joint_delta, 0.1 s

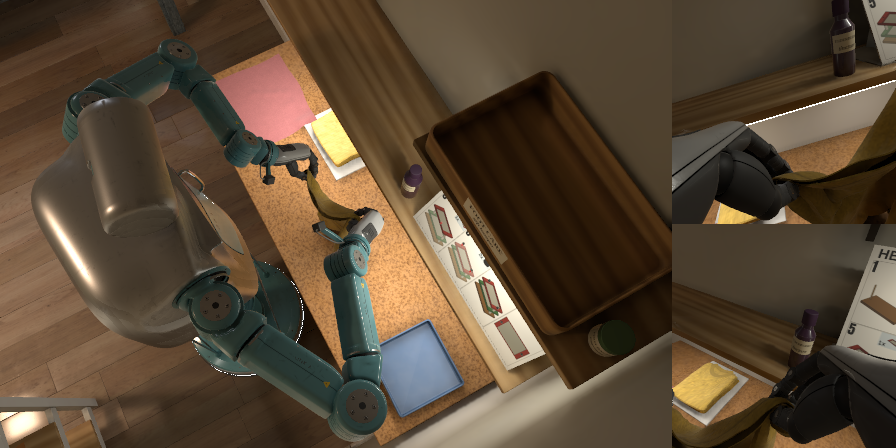R joints 83 76 -99 137 43 -45 93, 382 -190 443, 2 50 -87, 100 -6 -1, 0, tips 15 46 121, 25 54 125, 4 55 124. L joints 56 30 -90 123 12 -76 110, 375 2 342, 6 -41 -91, -100 -8 -3, 0, tips 16 -45 122, 20 -59 125, 4 -54 123. Torso joints 576. Base. Camera 108 -497 1698, 17 25 -95, 81 -59 -1

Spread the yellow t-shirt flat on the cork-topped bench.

R482531492509493550481501t503519491i494484492m500493496 L528547509537543546450500t502481491i500520492m500504498
